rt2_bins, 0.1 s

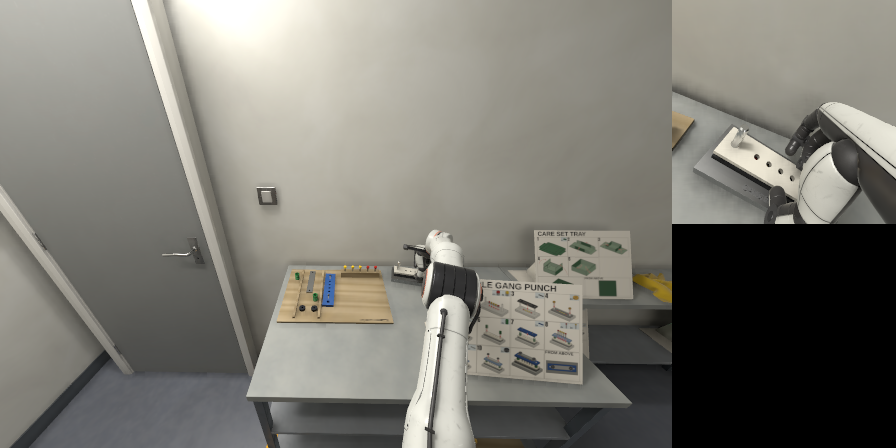R 750 -477 47, 3 5 -100, 87 -50 0, 32, tips 22 29 159, 22 104 161, 9 61 105, -14 57 94, -31 56 84. Base. Camera 31 129 756, 85 -24 -46, -27 -96 0

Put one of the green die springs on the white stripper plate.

0 128 131 140 128 128 128 195 128 128 128 128 128 128 128 128 128 128 128 128 128 128 128 128 128 128
